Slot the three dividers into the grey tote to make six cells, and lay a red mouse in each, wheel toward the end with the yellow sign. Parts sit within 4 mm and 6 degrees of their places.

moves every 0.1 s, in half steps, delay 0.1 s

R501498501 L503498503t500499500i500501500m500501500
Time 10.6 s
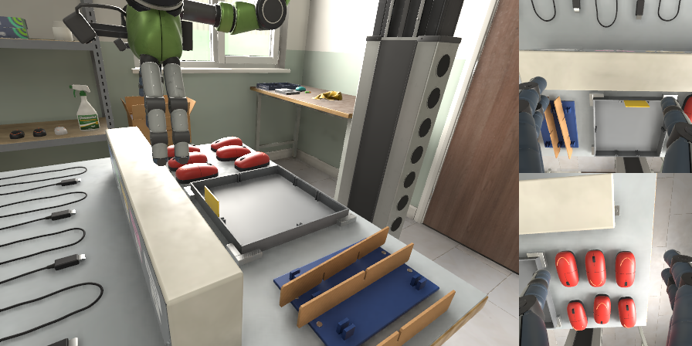C525 R430533439491599494446500584126t500425646i512574647m488574647e504476494 L469528338496600498454500589126t500575645i512426647m488426647e547454375

L510498499497500506500t500491500i500509500m500509500
L521496497491500514500t500488500i500512500m500512500
L541498492481498526500t500489500i500511500m500511500
L560496488470496539500t500489500i500511500m500511500
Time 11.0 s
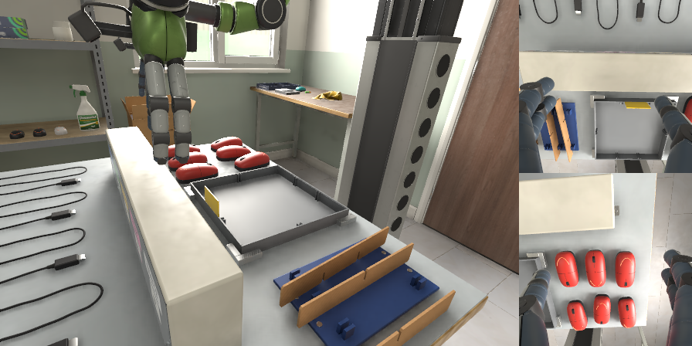C525 R430533439491599494446500584126t500425646i512574647m488574647e504476494 L470528337492600495454501589112t500565646i512436647m488436647e549457377

L578496484464496547500t500489500i500511500m500511500
L600496478458496555500t500489500i500511500m500511500
L618498472453494558500t500489500i500511500m500511500
L631504465451492551500t500489500i500511500m500511500
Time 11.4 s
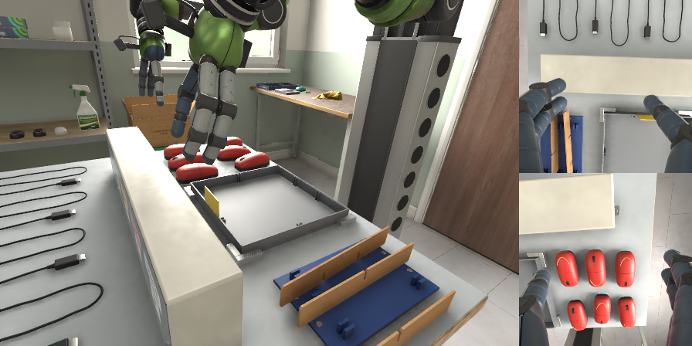C525 R430533439491599494446500584126t500425646i512574647m488574647e504476494 L481527333468592477452505588087t500553646i512449647m488449647e568475388

L637508462456490541500t500489500i500511500m500511500
L639516458464490526500t500489500i500511500m500511500
L636524458474490513500t500488500i500512500m500512500
L633534458483488499500t500488500i500512500m500512500
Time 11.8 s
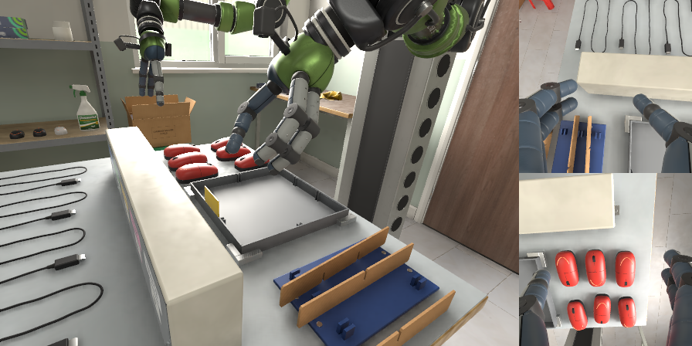C525 R430533439491599494446500584126t500425646i512574647m488574647e504476494 L502529327452576456446513583061t500540646i512461647m488461647e591486403

L630542458490488493500t500488500i500512500m500512500
L627550458498490489500t500487500i500513500m500513500
L625556458502492490500t500487500i500513500m500513500
L623562459506494495500t500497499i500502499m500502499
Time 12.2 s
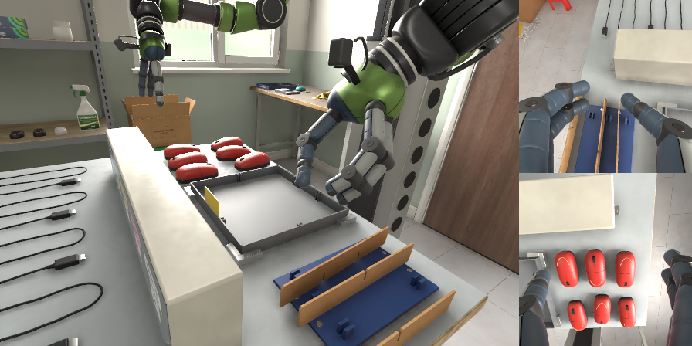C525 R430533439491599494446500584126t500425646i512574647m488574647e504476494 L522535320456575450442519579032t500525646i512476647m488476647e598488409

L620568462507496502500t500490497i500508498m500508498
L616570463505498509500t500496500i500504500m500504500
L609568464505500514500t500492498i500507499m500507499
L590556471504500516500t500484493i500513495m500513495
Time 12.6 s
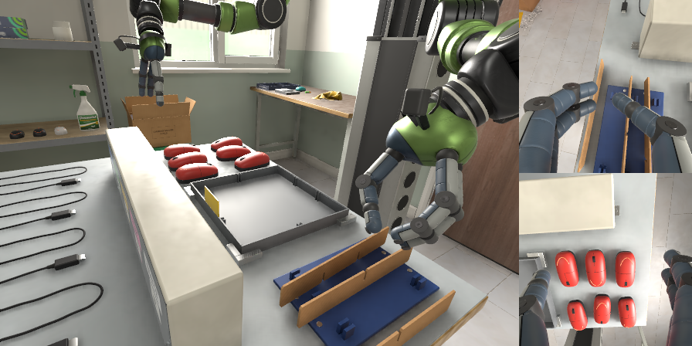C525 R430533439491599494446500584126t500425646i512574647m488574647e504476494 L540546313456576452440516579016t500516645i512483646m488483646e601488409

L569542480501500516500t500498500i500502500m500502500
L540524490501500510500t500494498i500506499m500506499
Lt500509504i500495503m500495503
L508502500t500507503
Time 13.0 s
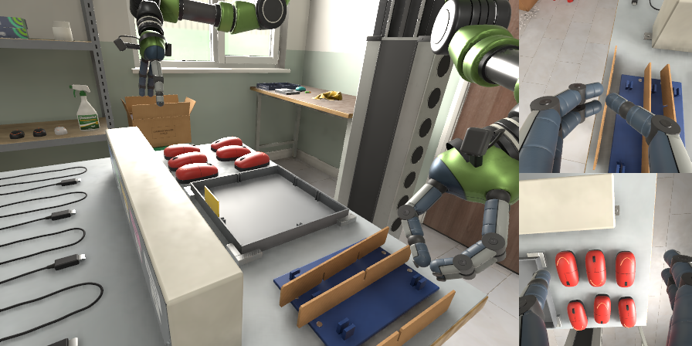C525 R430533439491599494446500584126t500425646i512574647m488574647e504476494 L550553310450573453440510579002t500508642i512490645m488490645e602488405

hold
hold
L501498501
hold
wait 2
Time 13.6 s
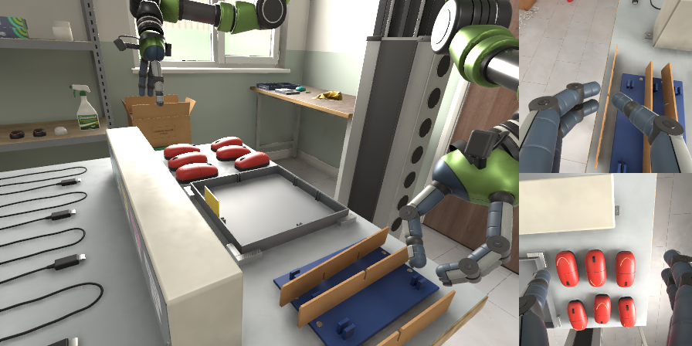C525 R430533439491599494446500584126t500425646i512574647m488574647e504476494 L551553310450573453440510579013t500516645i512486646m488486646e603488405

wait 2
L499510501
L499526499499502501500
L496552496
L496574493499504501500
L496586493
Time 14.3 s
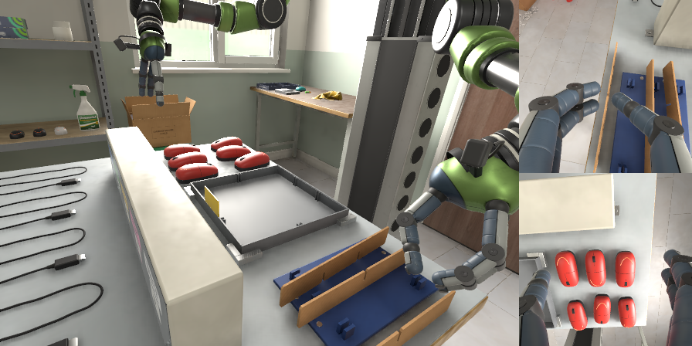C525 R430533439491599494446500584126t500425646i512574647m488574647e504476494 L551556310449572453440510580013t500516645i512486646m488486646e602487403

L497588497
L500578500
L500564503t500496500i500504500m500504500
L500546503t500495500i500505500m500505500
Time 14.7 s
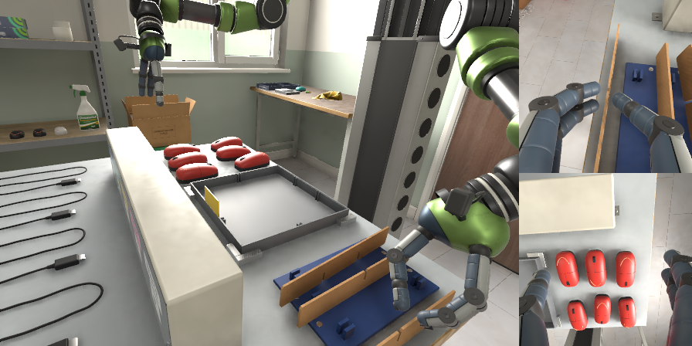C525 R430533439491599494446500584126t500425646i512574647m488574647e504476494 L550570308448572454441510580013t500516645i512486646m488486646e601485395

L500530503t500495500
L501516501t500495500i500505500m500505500
Lt500495500i500505500m500505500
Lt500495500i500505500m500505500
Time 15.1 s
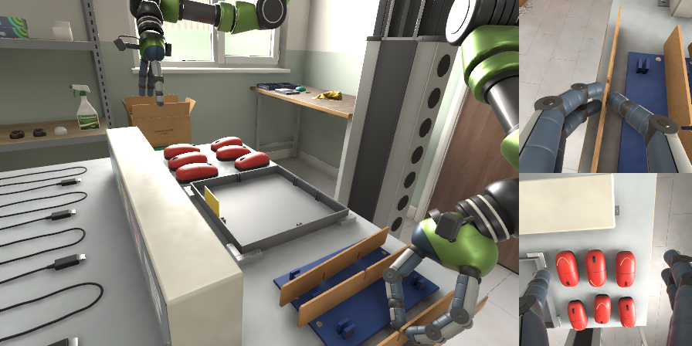C525 R430533439491599494446500584126t500425646i512574647m488574647e504476494 L550576309448572454441510580003t500510646i512491647m488490647e600484390

Lt500495497i500504498m500504498
Lt500484491i500512494m500512494
Lt500475484i500520489m500520489
L501496501t500473482i500522488m500522488
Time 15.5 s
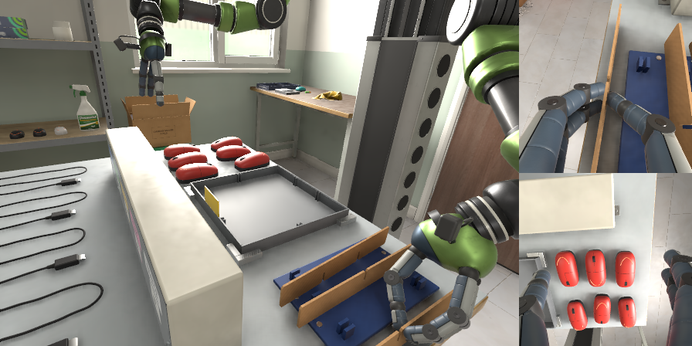C525 R430533439491599494446500584126t500425646i512574647m488574647e504476494 L550577309449572454441510580000t500508645i512493646m488493647e600484389

L501486501i500522488m500522488
L501468501t500474484
L500440503
L498418507
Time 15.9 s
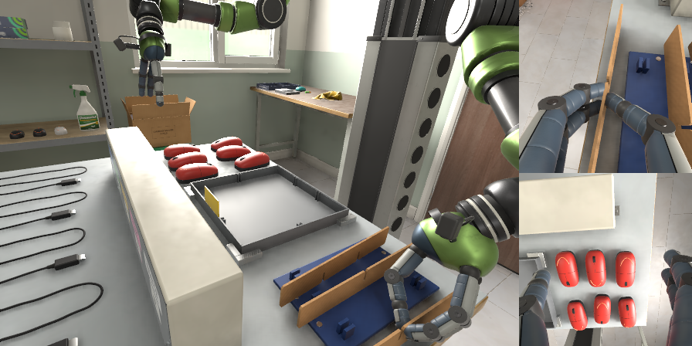C525 R430533439491599495446500584126t500425646i512574647m488574647e504476494 L550575308449572454441510580000t500506644i512493646m488493646e600484391

L491410525
L480416549
L463438581
L449458607
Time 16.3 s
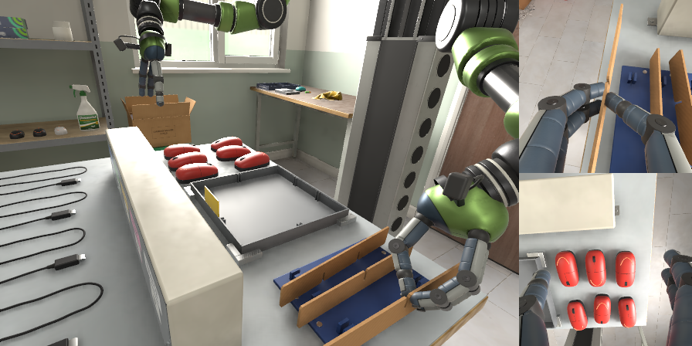C525 R430533439491599495446500584126t500425646i512574647m488574647e504476494 L549563311449572454441510580000t500506644i512493646m488493646e602487401

L442474628
L439482636
L437486641
L437490641
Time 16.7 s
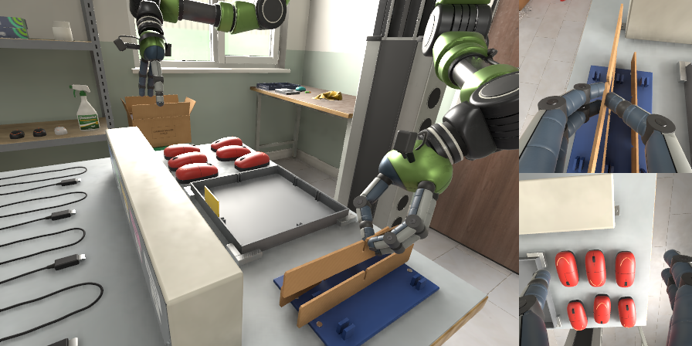C525 R430533439491599495446500584126t500425646i512574647m488574647e504476494 L541558326449573454441510580000t500506644i512493646m488493646e604489419

L438492642
L438494642t500475485i500523487m500523487
L438496642
L435496642
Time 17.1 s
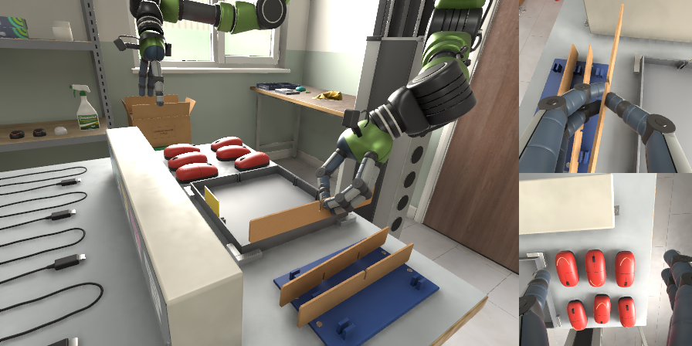C525 R430533439491599494446500584126t500425646i512574647m488574647e504476494 L530556350450573453441510580000t500506644i512493646m488493646e612488432

L435498642
L435500642
L437502641
L437504641
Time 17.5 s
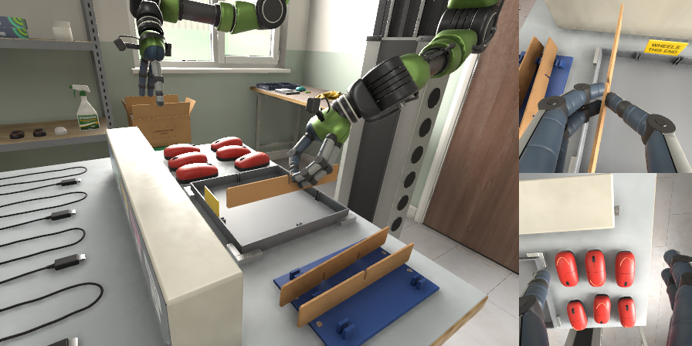C525 R430533439491599494446500584126t500425646i512574647m488574647e504476494 L520556372450572453441511580000t500507644i512493646m488493646e623486435

L439508634
L445514623501500504500
L457528595
L471540565
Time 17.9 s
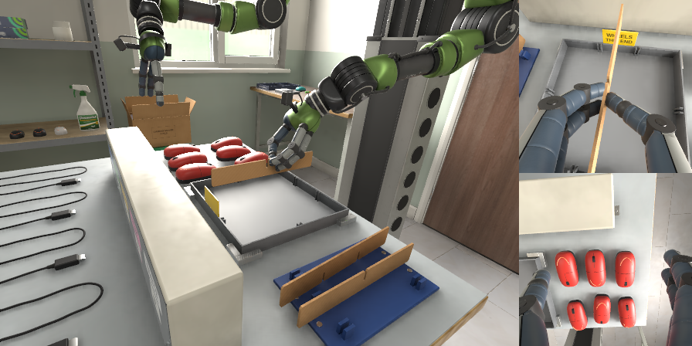C525 R430533439491599494446500584126t500425646i512574647m488574647e504476494 L510558393449572453440511580000t500507644i512493646m488493646e627486427

L485542536
L494534517
L498522507
L503512503500502500500
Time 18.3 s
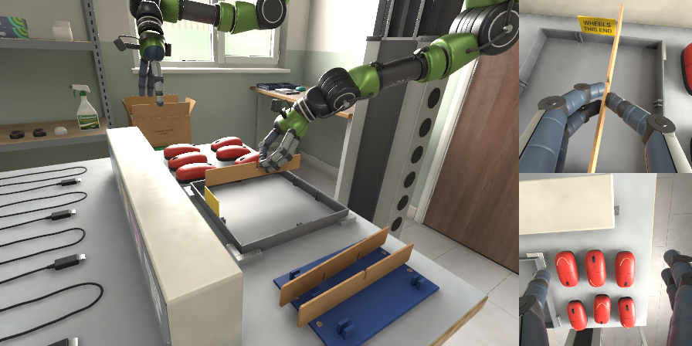C525 R430533439491599494446500584126t500425646i512574647m488574647e504476494 L506564401449572453440510580000t500507644i512493646m488493646e624487423

L501504501
hold
hold
hold
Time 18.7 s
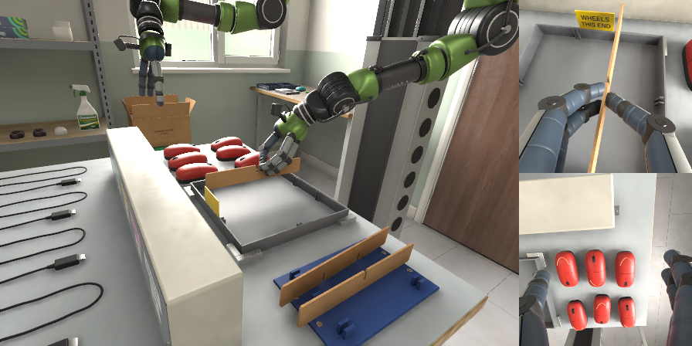C525 R430533439491599494446500584126t500425646i512574647m488574647e504476494 L506565401448572453441510580000t500507644i512493646m488493646e623487423

L501504501500498500500
L501508501499498499500t500476486
L503512500496498498500
L503514500496498498500
L503514500496496498500
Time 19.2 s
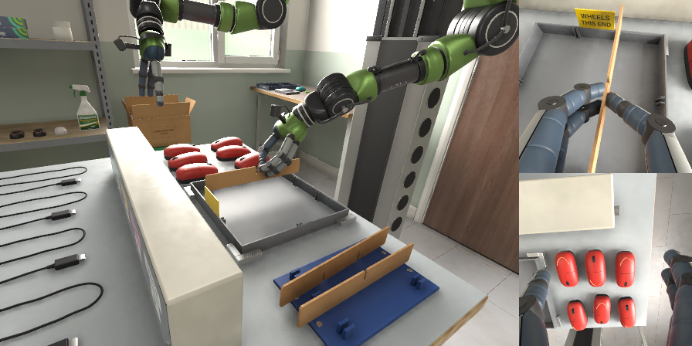C525 R430533439491599494446500584126t500425646i512574647m488574647e504476494 L506566401449572452440510580000t500507644i512493646m488493646e623487422

L501514499
L501514499
L503516500
L503516500
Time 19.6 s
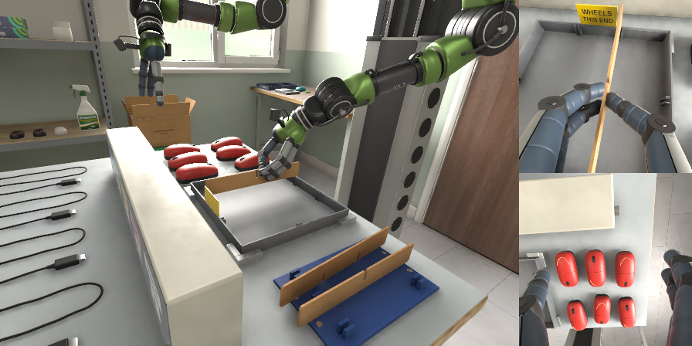C525 R430533439491599494446500584126t500425646i512574647m488574647e504476494 L506569401450571450439512578000t500507644i512493646m488493646e621488422

L501516501
L501516501
L503516500
L503516500
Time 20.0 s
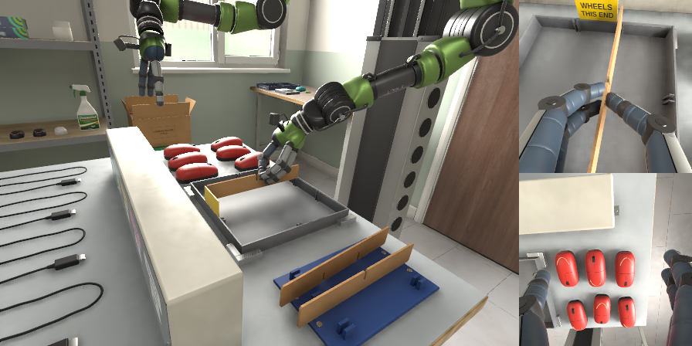C525 R430533439491599494446500584126t500425646i512574647m488574647e504476494 L506571401450571450439512578000t500507644i512493646m488493646e620488422

L503516500
L503516500
L504516502
L507520502
